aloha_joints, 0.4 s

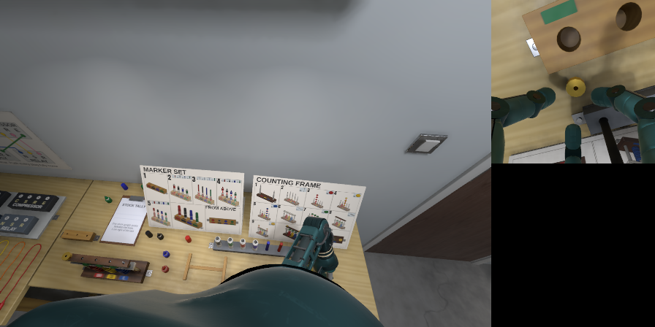R joints 10 9 74 -38 -98 -71, 383 -121 846, -1 0 -100, 50 87 0, 44, tips 0 -30 153, 26 15 152, -26 15 153. Torso joints 838. Base. Head 25 52. Camera 99 32 1726, 56 26 -79, 42 -91 0
[0.175, 0.161, 1.294, -0.657, -1.705, -1.231, 0.29, 0.000, -0.030, 0.153, 0.026, 0.015, 0.152, -0.026, 0.015, 0.153, 0.838, 0.000, 0.000, 0.000, 0.435, 0.907]

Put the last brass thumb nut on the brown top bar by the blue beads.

[0.172, 0.161, 1.277, -0.655, -1.692, -1.215, 0.30, 0.000, -0.030, 0.153, 0.026, 0.015, 0.153, -0.026, 0.015, 0.152, 0.838, 0.000, 0.000, 0.000, 0.433, 0.907]
